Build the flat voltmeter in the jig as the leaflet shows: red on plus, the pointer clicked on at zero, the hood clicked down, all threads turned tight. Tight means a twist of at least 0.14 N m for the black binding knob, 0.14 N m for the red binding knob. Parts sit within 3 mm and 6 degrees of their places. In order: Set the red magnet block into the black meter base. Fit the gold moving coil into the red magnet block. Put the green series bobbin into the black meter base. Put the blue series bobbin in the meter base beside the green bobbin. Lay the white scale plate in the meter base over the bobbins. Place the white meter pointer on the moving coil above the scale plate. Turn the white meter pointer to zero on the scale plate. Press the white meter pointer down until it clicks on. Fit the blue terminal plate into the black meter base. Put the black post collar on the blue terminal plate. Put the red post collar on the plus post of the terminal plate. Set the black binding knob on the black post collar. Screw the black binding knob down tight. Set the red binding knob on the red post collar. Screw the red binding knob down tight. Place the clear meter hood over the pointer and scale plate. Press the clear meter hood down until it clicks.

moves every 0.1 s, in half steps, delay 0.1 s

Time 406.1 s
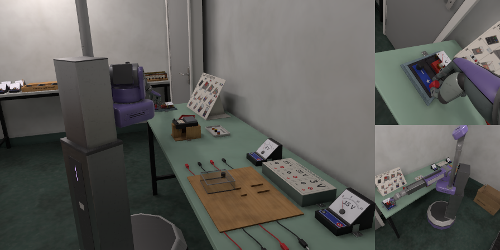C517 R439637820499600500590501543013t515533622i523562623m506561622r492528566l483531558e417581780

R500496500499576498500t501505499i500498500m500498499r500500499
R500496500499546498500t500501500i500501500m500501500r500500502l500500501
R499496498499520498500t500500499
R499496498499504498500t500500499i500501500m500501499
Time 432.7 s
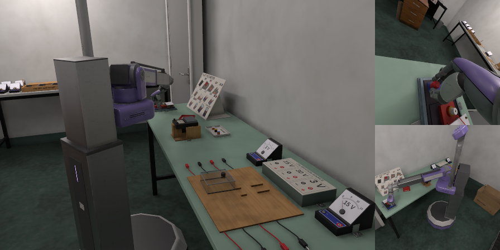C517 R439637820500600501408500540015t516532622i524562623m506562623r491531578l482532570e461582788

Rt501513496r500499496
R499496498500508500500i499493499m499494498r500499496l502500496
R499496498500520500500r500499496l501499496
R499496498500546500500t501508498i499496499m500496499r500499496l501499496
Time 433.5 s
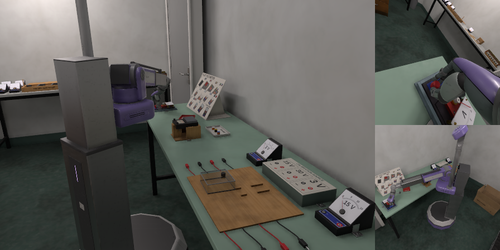C517 R439637820500600499445501583014t515533622i524561623m506562623r492529569l484530559e451582774

R498498496502604499500i499494499m500493497r500500496l500500498
R498498496501602497500r500500496
R497498497501600497500
R497498499501600497500m499492497r500500497
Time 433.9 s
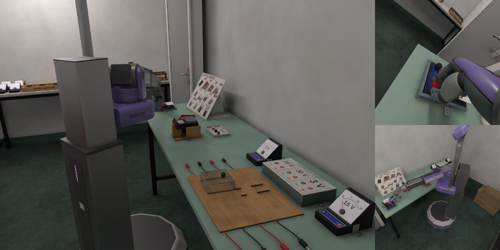C517 R439637820500600499514501599013t514534622i524561623m507563623r492528565l483530557e434581768

R499498498501604497500
R499498498501604497500
R499498498499604498500
R499498498499602498500
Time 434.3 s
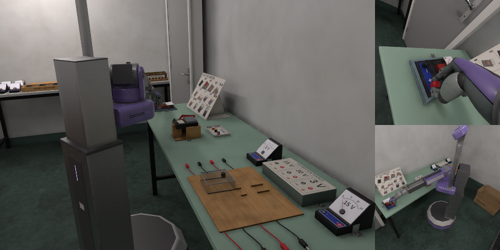C517 R439638821499600500576500565013t515534622i524561623m506562623r492528564l483531556e419582777

R499498498499598498500t503510497i499495499m500494498
R499496498498572496500t501504499i499498500m500498499r500500499
R499496498497544499500t499500500i500501500m500501500r500500501
R500498496497514499500t500499500r499500500
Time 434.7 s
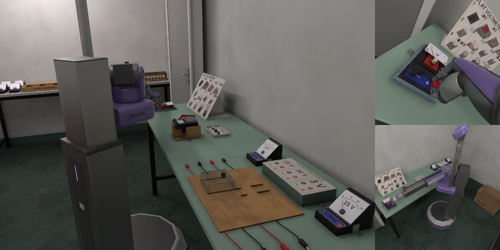C517 R439637821500600500599500511014t515533622i524562623m506563623r492528564l483531556e413582789

R500498496498490501500m500501500r500500499
R500498496500458500500t500499500i500501500r500500499
R501498497500428500500t500498500i500502500m500502500
R501498497500408500500t500496500i500504500m500504500
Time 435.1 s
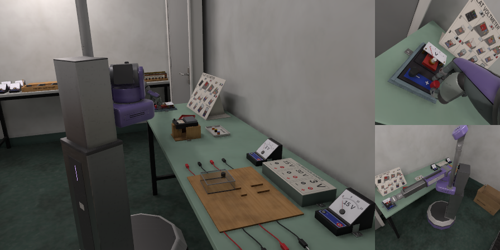C517 R438638821500600500596500526017t515532622i524564623m506564623r492528565l483530556e415582783

R501498497500398500500m500502500
R500496496500394500500i500503500m500501500r500500503l500500505
R503496497503394501500r500501506
R503496497503396501500l499501510
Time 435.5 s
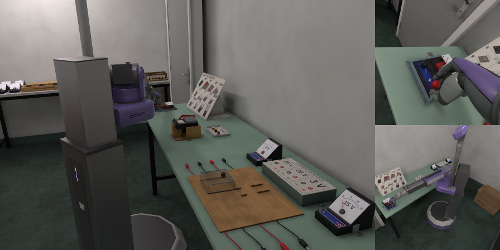C517 R438637820501600498556501583024t515528622i524567623m506567623r492528567l483530558e427581770

R504498498503398501500r499503506l499501506
R504498498503398501500r499502505
R504498498501396502500i500499500r499502504l500501502
R502496499501394502500r500501503l500501502
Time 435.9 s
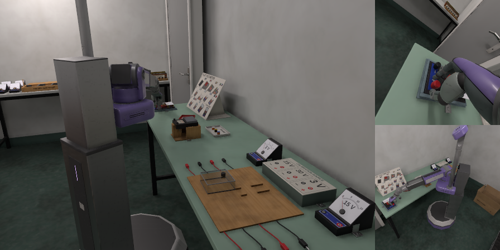C517 R439638820501600499487501599024t515528622i524568623m506567623r491531575l482531565e444581770

R503496501502394504500t500501500i500498500m500499500r500500503l500501505
R503496501502396504500t500504500i500495500m500495500r500500502
R503496501501402502500t500505500i500494499m500495500
R502496499501426502500t500505500i500494499m500494500
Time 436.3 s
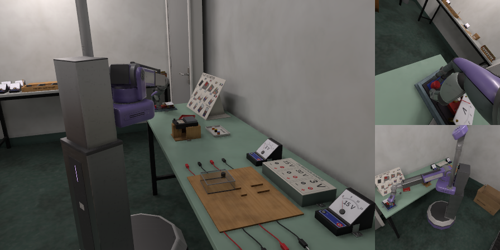C517 R439638820501600500424500565019t515530622i524564623m506564623r491531578l482532570e458582782

R502496499501454502500t501500500i500496499m500494500
R502498499499484503500t500501499i499502500m500499499
R502498499498506501500t500506498i499500500m500497498r500500498l501500500
R501498497500538500500t500512497i499498500m500496498r500499496l501499496
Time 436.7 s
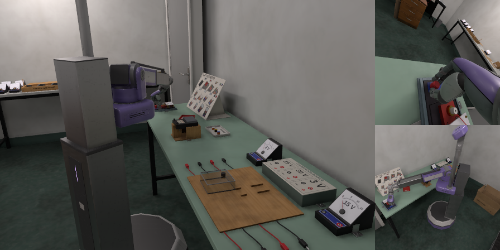C517 R439638821500600500410500543016t516531622i524562622m506561623r491531578l482532570e460582787

R498498496500570500500t500508498m500496499l502499496
R498496496500592500500t500508497i499496499m500495498r500499496l502499496
R498498496500600500500t501509497i499495499m500494498r500499496l501500496
R498498496502604499500t502510497m499493497r500499496l501499496
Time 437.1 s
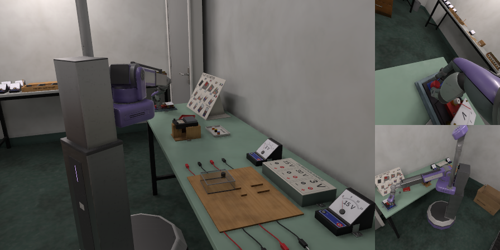C517 R439638820500600499441501581014t514533622i524562623m507562623r491530575l483531565e452582774

R498498496501606497500t502512496i499494499m499492497r500499496l501499496
R498498496501604497500r500499496l501500496
R497498499501600497500r500499496
R497498499501600497500t502511496r500499496l500500498
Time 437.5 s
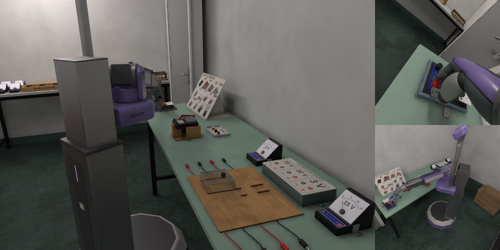C517 R439638820500600499511501599013t514534622i524562623m506561623r492529570l484530560e435581768

R499498498501602497500r500499496l500500498
R499498498501606497500
R499498498501606497500r500500496l500501499
R499496498501588497500
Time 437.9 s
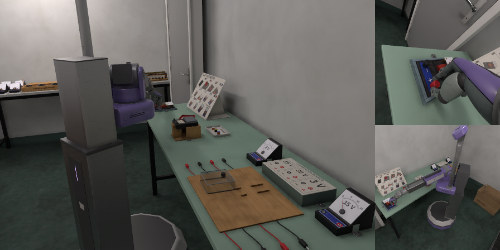C517 R439638820499600500574501567013t515534622i524562623m506561623r492528566l483530557e420582776

R499496498499560498500
R499496498497540499500
R499496498497532499500
R499496498499532498500
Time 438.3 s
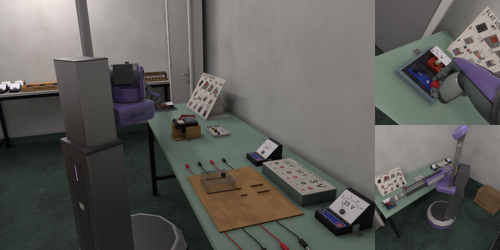C517 R439638821500600500595500532013t515533622i524562623m506561623r492528565l483531556e415582784

R499496498500530500500t501511496m500494497
R499496498500528500500t500505499i500497500m500497499
R499496498500524500500t501500500i500501500m499500500r500500501
R499496498500512500500t500499500m500501500r500500501
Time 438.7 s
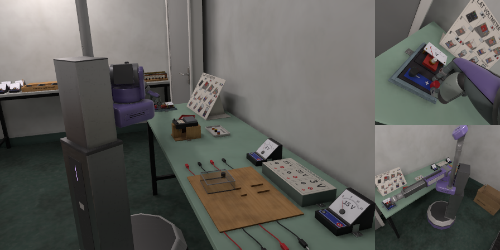C517 R439638821500600500599500511014t514533622i524562623m506561623r492528565l483531556e413582789

R501498497500494500500r500500499
R501498497500464500500t501499499i500501500m500501499r500500499
R501498497500434500500t501499500i500502500m500501500
R500498496500410500500t500495500i500505500m500504500
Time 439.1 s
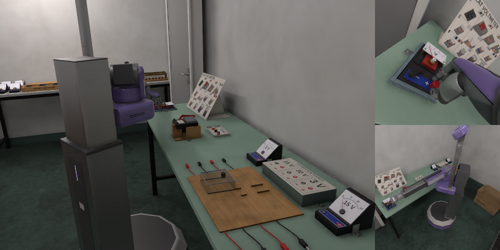C517 R438638821500600499597500524017t515531622i524563623m506563623r492528565l483531557e415582784

R500498496500400500500t500496500i500504500m500504500
R501498497501394502500t500498500r500500501
R503498497501396502500r500500503l499501504
R503496497503396501500r499502506l499500506
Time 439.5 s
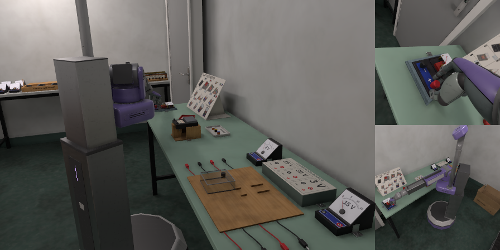C517 R438638820500600498559501581025t515528622i524568623m506567623r492528566l483531557e427581771

R503496497503398501500m501500500r499502506l499500510
R504496498503400501500r500502506l500500506
R504498500501398502500r500502504
R504498500502396504500r500501503l500501504
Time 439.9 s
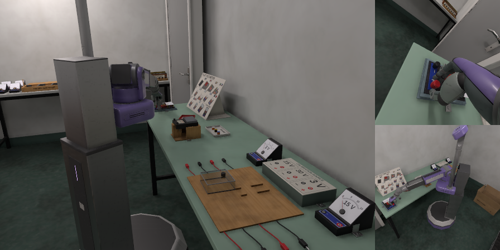C517 R439638820502600499491501600024t515528622i524568623m506567623r492531574l482531565e443581769

R502498499502394504500r500501503l500500504
R502496499502396504500t500503500i500496500m500496500r500500503l500501504
R502496499501400502500t500504500i500494500m500495500
R502496499501420502500t500504500i500494499m500495500
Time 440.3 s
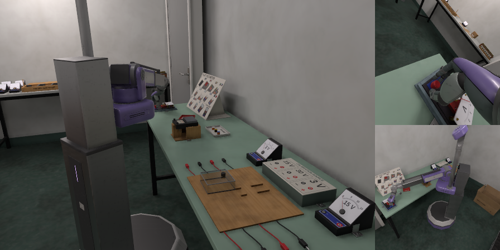C517 R439638820501600501427500568021t515529622i524566623m507565623r492532578l482532570e457582781

R500498500499448503500t500504500i500494499m500495500
R502498499498474501500t500504500i499500500m500499500
Rt500502499i499500500m500499499r500500499
Rt500507497i499497499m500496498r500499497l501499498
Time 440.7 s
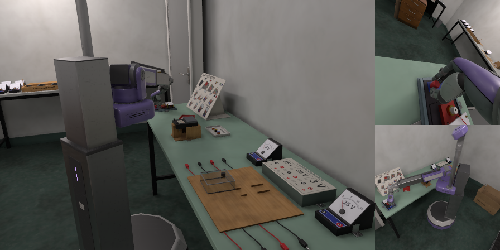C517 R439638821501600501408500540015t516532622i524563623m506562623r492531578l482532570e460582788

Rt500511496i499493499m499493497r500499496l501499496
Rt500511496r500499496l502499496
R499496498500502500500t500513495i499492498m500492497r500499496l502499496
R499496498500510500500t501519492i498489497m500489495r500499496l501500496
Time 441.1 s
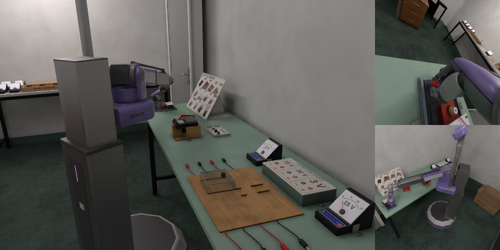C517 R439638820500600500409500541013t516534621i524562623m506561622r492530574l483531565e460582788

R499496498500522500500t501514495i499493498m500493497r500499496l501499496
R501496497500532500500r500499496l501499496
R501496497500536500500r500499496l501500496
R501496497502538499500r500499496
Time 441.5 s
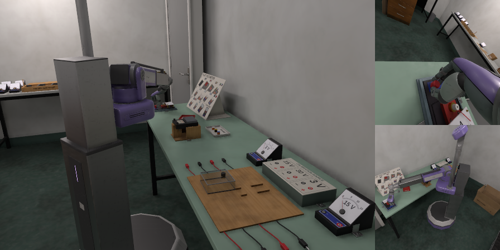C517 R439638821500600500418500558012t515534621i524561622m506561622r492529570l484530560e459582783

R498496496502540499500r500499496
R498496496500540500500r500500496l500500498
R498496496500538500500t502515494m500492497r500500496
R499496498502538499500t502517493i498492498m500491496
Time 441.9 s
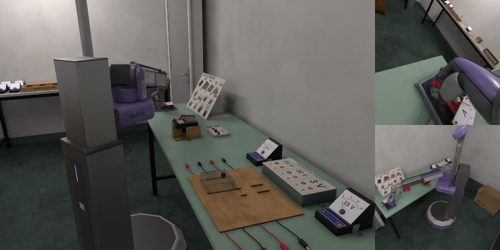C517 R439638820500600500438500578012t515534621i524561622m506561622r492528566l484531557e454582777

R499496498502538499500t503518493r500500497
R499496498500538500500i498491498m499490496
R500496496500540500500
R500496496502540499500t503519492
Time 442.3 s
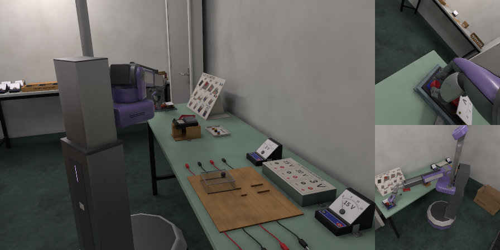C517 R439638820500600500462500592012t515534621i523561622m506561622r492528565l483531556e449582772

R498496496502538499500
R499496498500538500500t504521491i499491497m500489495
R499496498500540500500
R499496498500540500500
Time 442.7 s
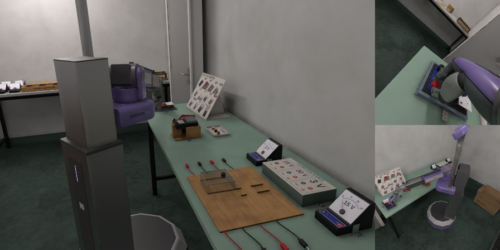C517 R439638820500600500489500599011t514534621i524560622m506561623r492528565l483531556e443582768

R499496498500538500500t504520491
R499496498500538500500
R498496496499540498500
R498496496499540498500
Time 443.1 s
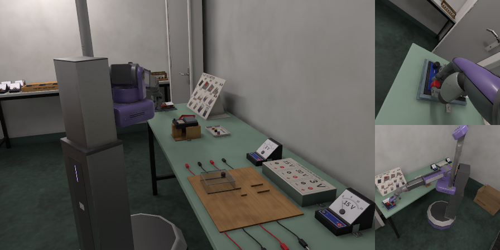C517 R439638820500600500516500599011t514535621i524560622m507561623r492528565l483531556e436582768

R499496498500540500500
R499496498500540500500
R501494497500540500500
R499496498500540500500t507520491
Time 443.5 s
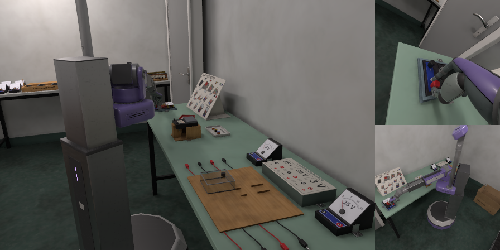C517 R439638820500600500543500590011t513535621i524560622m507562623r492528565l483531556e429582769

R499496498500540500500
R499496498500540500500
R499496498500538500500
R501496497500530500500
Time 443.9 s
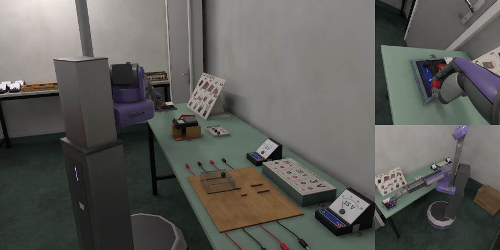C517 R438638820500600500566500575011t512535621i524560622m507562623r492528565l483531556e423582772

R501496497500520500500t509520491m499487494
R501496497500514500500
R501498497500496500500
hold
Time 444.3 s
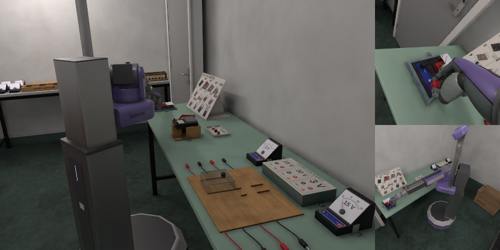C517 R439638821500600500572499570011t512535621i525560622m507562623r492528565l483531556e422582773

R501496497
hold
Rt510520491i497490497m498487494
R499496498500502500500t510521490m498486494
R499494498500512500500t511524489i497488497m498485493
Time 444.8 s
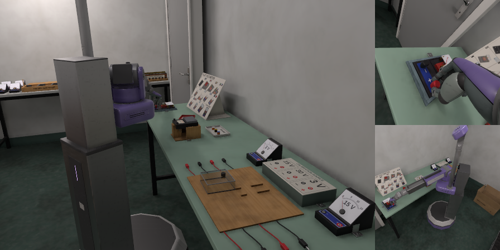C517 R439638821500600500570499571011t513535621i524560622m506562623r492528565l483531556e422582773

R501492497500524500500t511524488
R499494498500532500500i497487496
R499494498500534500500
R499496498500534500500
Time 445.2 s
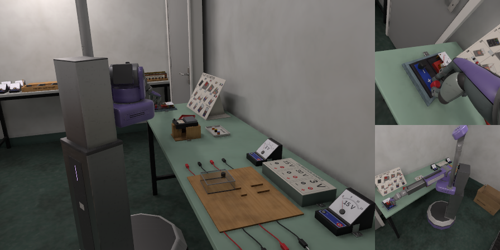C517 R438637821500600500582499557011t514535621i524560622m504561622r492528565l483531556e418582777

R501496497498532501500
R501496497498524501500
hold
hold
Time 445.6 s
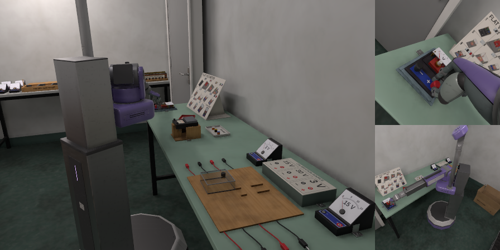C517 R438637821500600500590500543011t514534621i524561622m504561622r492528565l483531556e416582780

Rt510522490i498488496m501488494
Rt505510497i499494499m501495498r500500499
Rt500499500i499500500m499500500r500500501
Ri499501500m499500500r499500500
Rt501499500m499500500r500500499
Ri500501500m500501500r500500499
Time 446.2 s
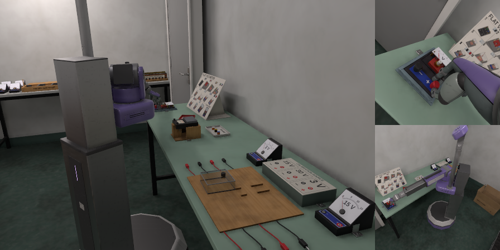C517 R439637821500600500590500543016t513532621i524563623m504562623r492528565l483531556e416582780

Rt501499500i500502500m500502500
Rt501497499i500504499m500504499
Ri500504499m500503500
Rt500497500i500502500r500500502l500500502
Rt500498501m501501501r499501506l499500508
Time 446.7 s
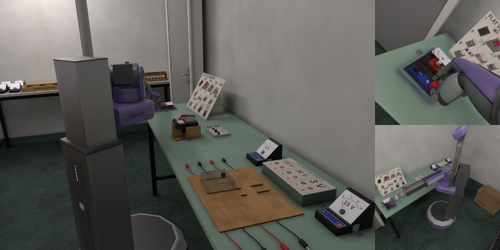C517 R438637820500600500590500543022t514529621i524566622m504566623r492528565l483531556e416581780

R499494498t501499501m502501500l499500507
R499490498r499502508l499501509
R501478497i500501500r500502506l500501506
R501464497l500501505
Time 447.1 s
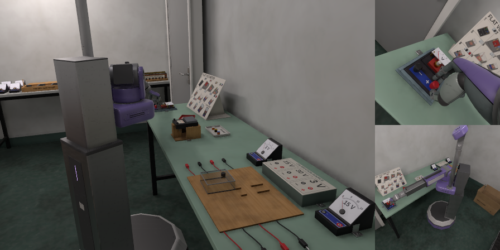C517 R438636821500600500590500543024t515528622i524566623m506567623r491530574l482531565e416580780

R501458497r500501503
R501464497l500501502
R500476500l500501502
Rl500501502
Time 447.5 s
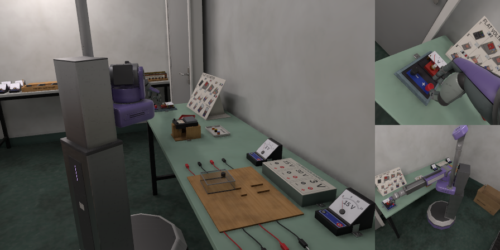C517 R438629820500600500590500543024t515528622i524567623m506567623r491531578l482532569e416574780

hold
hold
R501498497i500501500
Rt500489503i500514500m501507501r500501502
Rt500467503i500537494m500527499r498513520l499502508
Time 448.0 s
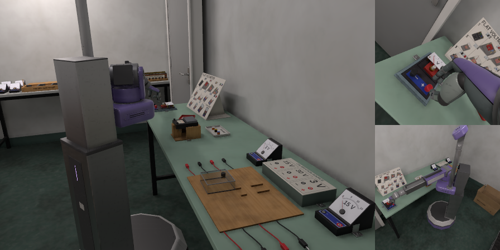C517 R438628821500600500590500543025t515528622i524568623m506567623r491531579l482532570e416574780

R501498497t500448493i499550484m499544493r494548536l493526529
Rt499449482i497547477m498552482r493582525l486564527
Rt498466481m498535484r497584502l486581502
Rt500484488i498513489r502551490l492563482
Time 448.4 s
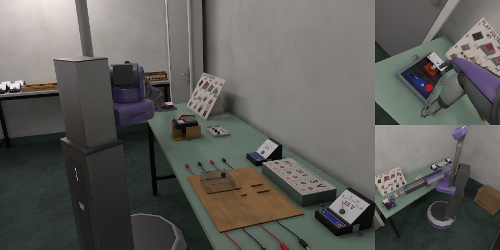C517 R438628821500600500590500543093t514473614i522623606m505618613r484593615l472574603e416574780

Rt502494494m499509493r504518491l499533477
Rt502498497r502509493l502511488
Rm500504497l501505494
R502496495t500501500i500497503m500497503r500500501l502499502
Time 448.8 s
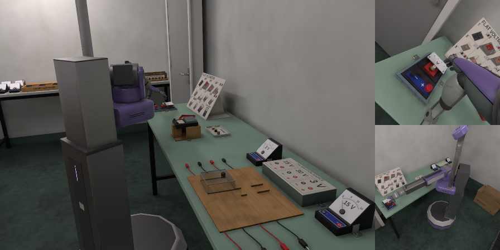C517 R438628821500600500590500543093t515463606i521631599m504631603r487629602l468622579e416574780

R507492486502504499500t500505503i500493506m500493507r500493507l502495506
R516486471502508499500t500509506i500491508m500490509r500489509l503492509
R526478451500514500500t500509509i500489509m500490509r500495504l501497504
R538470433500520500500t500508507i500495504m500495504r500495504l501498502
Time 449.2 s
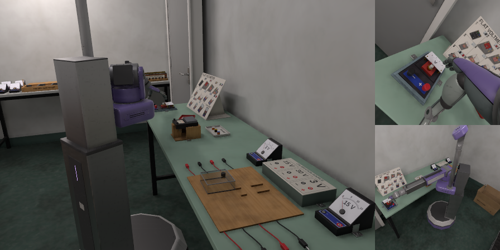C517 R441627817500600500592500539093t515469609i521623606m504623611r487622608l471617586e418572776

R550462412500526500500t500502503i500495504m500496503r500497503l501498502
R561456396500532500500t500504502i500499501m500499501l501497503
R568458388500534500500t500511505i500494503m500495502
R573464384500534500500t500499499i500499500m500499500l500501499
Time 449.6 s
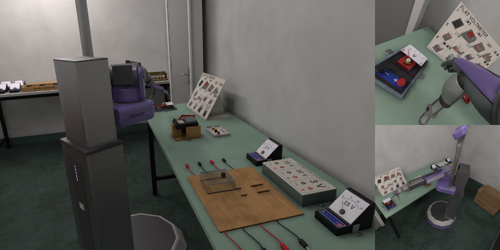C517 R451619799500600501598500521093t515475615i521617610m504619615r487619611l471614588e426565761

R578474380498534501500t500502501i500498501m500499500l500499501
R581484383497534499500t500512505i500493503m500496501l500499501
R585494383497534499500t500497499i500501500m500501500l500500501
R587500386499530498500t500496497l500500501
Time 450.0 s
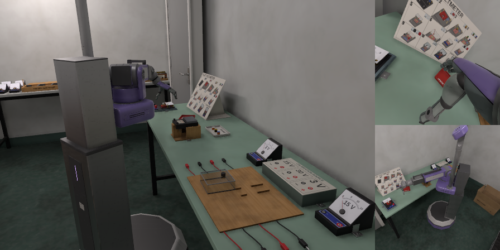C517 R467615775500600501600500497093t515484620i521612613m504615616r487619611l471614589e438562744

R590500387499528498500
R591500391497528499500
R596500391498526501500
R599500394500524500500
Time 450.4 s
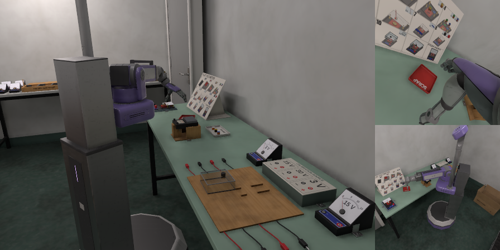C517 R485615752500600501597500477093t515477616i521616611m504618615r487619611l471613589e453562728

R603498397499522498500
R604498399497522499500
R604500401497520499500
R604500401499520498500
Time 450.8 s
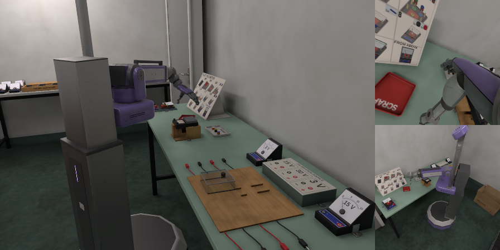C517 R506615732499600501592501462093t515477616i521616611m504618615r487619611l471613589e470562714

R604500401499520498500
R604498399499518498500
R600498396499516498500
R596498391499516498500
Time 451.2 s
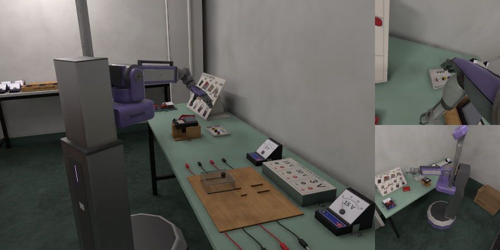C517 R527615711499600501587501450093t515477616i521616611m504618615r487619611l471613589e488561700

R592500387499516498500
R584500384497514497500
R578500380497512497500
R573500375499512498500
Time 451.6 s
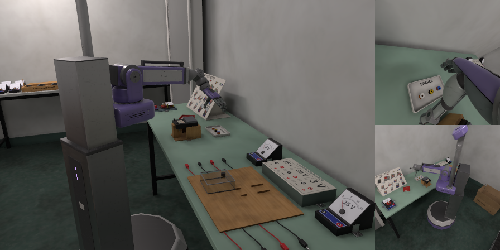C517 R545615688500600500581501441093t515477616i521616611m504618615r487619611l471613589e502562684

R567500371499512498500
R561498367499512498500
R551498365497510499500
R543500362497510499500
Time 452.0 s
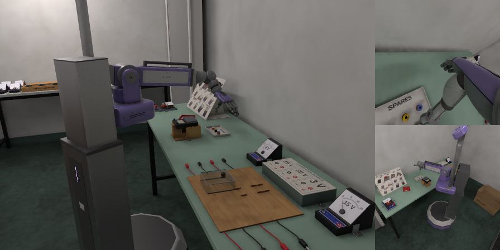C517 R558615662500600501576501435093t515477616i521616611m504618615r487619611l471613589e513561664

R536500361499510498500
R529500360499512498500
R521500357497512499500
R514500356497512499500
